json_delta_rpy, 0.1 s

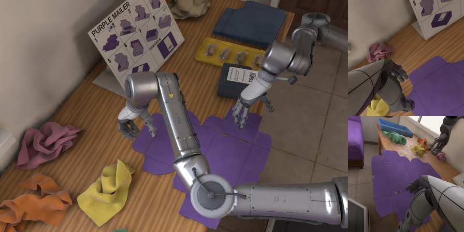R 445 -77 853, -27 2 -96, 69 70 -18, 104, tips 9 -10 133, 25 113 135, 7 112 136, -11 113 131. L 750 168 898, -41 0 -91, -91 1 41, 59, tips 13 -14 134, 25 -89 135, 6 -89 135, -11 -89 131. Base. Camera 364 771 1832, 27 -58 -77, -91 -41 -1

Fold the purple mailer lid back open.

{"right": {"position": {"x": -6.1, "y": 3.7, "z": 0.9}, "rotation": {"roll": 1.2, "pitch": 0.0, "yaw": 3.7}}, "left": {"position": {"x": 12.9, "y": -7.4, "z": -6.5}, "rotation": {"roll": -0.1, "pitch": 0.4, "yaw": 0.0}, "grip": 0.57}}
